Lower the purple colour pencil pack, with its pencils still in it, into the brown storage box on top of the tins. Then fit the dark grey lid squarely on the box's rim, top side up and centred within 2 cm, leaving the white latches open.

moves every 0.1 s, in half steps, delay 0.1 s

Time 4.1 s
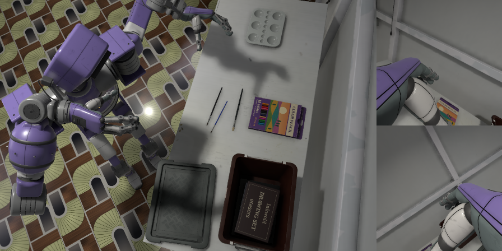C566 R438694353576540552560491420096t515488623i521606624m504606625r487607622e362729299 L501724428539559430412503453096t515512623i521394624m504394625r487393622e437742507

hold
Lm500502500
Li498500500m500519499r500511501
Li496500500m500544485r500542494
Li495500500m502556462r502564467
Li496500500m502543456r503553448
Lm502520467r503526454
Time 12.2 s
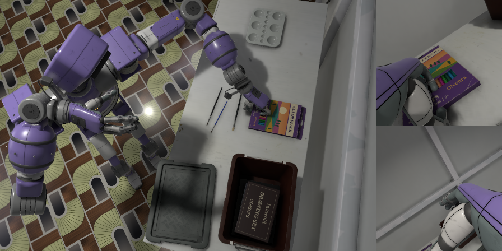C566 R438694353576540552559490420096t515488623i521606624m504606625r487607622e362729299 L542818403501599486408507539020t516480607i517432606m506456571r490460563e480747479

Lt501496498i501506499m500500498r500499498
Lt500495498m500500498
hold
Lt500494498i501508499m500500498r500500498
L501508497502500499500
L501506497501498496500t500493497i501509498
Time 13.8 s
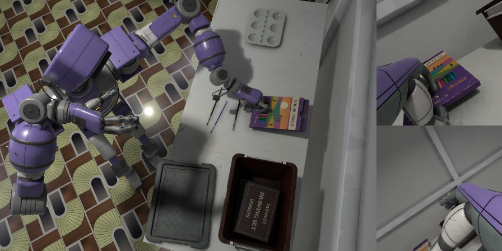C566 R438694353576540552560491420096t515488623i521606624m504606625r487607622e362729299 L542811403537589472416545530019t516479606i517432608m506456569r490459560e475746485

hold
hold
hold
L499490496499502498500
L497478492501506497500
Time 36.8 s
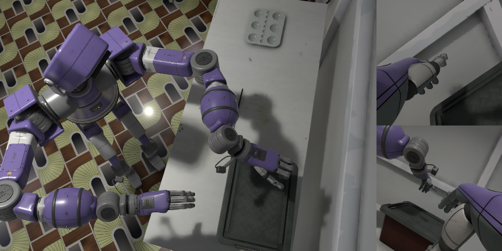C566 R469761304564576514577436495083t515498625i521596625m504596625r488596622e348726297 L543764323533594488410535527000t564405580i523419605m505416612r487422606e493737410

done
